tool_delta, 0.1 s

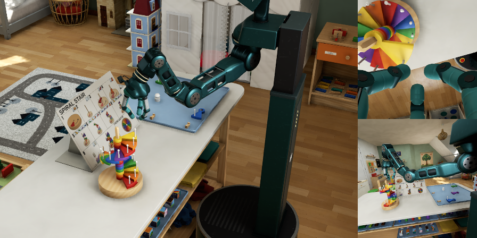R -152 1012 1686, -2 100 3, 95 1 31, 21, tips 0 -19 152, 16 9 152, -16 9 152. Base. Camera 1327, 0 52 85, 100 -1 0

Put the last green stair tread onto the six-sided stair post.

R556497491495502517499t500500501i499499499m500500500 B500500500
